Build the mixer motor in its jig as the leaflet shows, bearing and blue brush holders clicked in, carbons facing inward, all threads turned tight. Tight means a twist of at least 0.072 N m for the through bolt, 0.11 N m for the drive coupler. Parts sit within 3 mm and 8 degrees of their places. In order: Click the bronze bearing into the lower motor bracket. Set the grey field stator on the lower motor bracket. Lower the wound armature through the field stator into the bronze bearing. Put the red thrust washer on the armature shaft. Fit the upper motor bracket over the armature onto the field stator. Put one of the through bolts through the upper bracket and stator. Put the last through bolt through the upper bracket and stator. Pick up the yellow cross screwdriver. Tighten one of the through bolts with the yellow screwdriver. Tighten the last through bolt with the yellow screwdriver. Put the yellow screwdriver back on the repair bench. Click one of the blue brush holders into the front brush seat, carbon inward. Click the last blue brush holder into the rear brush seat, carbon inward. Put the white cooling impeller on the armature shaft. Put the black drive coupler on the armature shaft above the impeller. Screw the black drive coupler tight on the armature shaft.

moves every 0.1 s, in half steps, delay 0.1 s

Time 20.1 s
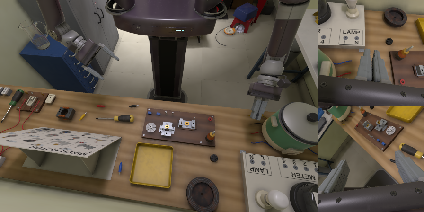C560 R442623366574557464437538432094e417525401 L585641316476563426405500530007e580542379

R486512494527520510500
R476518492535532516500
R468524492543542522500
R463524491542550523500
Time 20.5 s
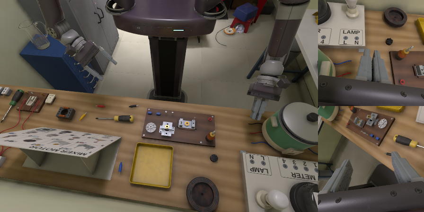C560 R438626365562570465423545454080e421520400 L585642316476563426405500530007e580542379

R463524491536552523500
R462522489528556523500
R463520488522558523500
R463520488515560521500
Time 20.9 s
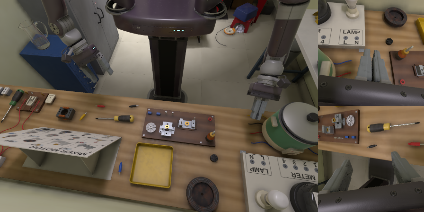C560 R430632362533588465407536502080e427516399 L585642316476563426405500530007e580542379

R463518488507560521500e534504506
R465516489498558518500
R466516488491556517500
R471512487487550512500e531526518
